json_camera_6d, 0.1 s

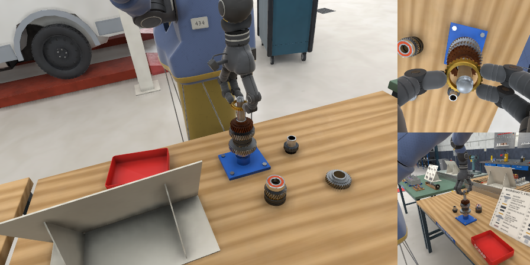R 119 -79 776, 13 81 57, -39 -49 78, 40, tips 0 -34 160, 15 30 160, -15 28 160. Base. Camera 631, -13 -80 -58
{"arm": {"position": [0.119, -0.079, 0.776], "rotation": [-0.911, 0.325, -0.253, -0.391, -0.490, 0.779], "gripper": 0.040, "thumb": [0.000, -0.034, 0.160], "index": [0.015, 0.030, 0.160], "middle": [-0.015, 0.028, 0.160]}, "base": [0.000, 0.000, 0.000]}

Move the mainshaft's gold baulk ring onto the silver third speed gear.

{"arm": {"position": [0.116, -0.110, 0.754], "rotation": [-0.910, 0.330, -0.252, -0.393, -0.491, 0.778], "gripper": 0.025, "thumb": [0.000, -0.026, 0.157], "index": [0.015, 0.027, 0.158], "middle": [-0.015, 0.020, 0.157]}, "base": [0.000, 0.000, 0.000]}
